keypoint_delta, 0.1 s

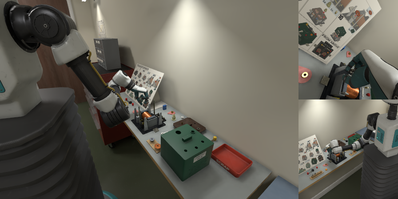R -51 425 814, 16 98 -13, 90 -10 43, 4, tips 15 33 124, 16 61 125, 7 44 71, -10 39 62, -21 39 57. Base. Camera 1333, -1 44 90, 100 3 0

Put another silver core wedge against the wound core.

R460499536500500506491502503t500500500i500499501m500499502r500500503l500500502 B500500500
